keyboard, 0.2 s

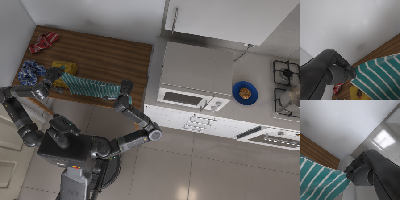R -93 1309 565, 7 91 42, 15 -42 89, 0, tips 13 47 123, 22 50 126, 2 51 126, -13 47 122, -28 49 110. L -523 1308 635, 7 91 42, -15 42 -89, 0, tips 15 -43 126, 22 -49 125, 6 -54 127, -12 -47 122, -28 -48 109. Base. Camera 2441, 5 94 34, 100 -5 0

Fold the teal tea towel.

-
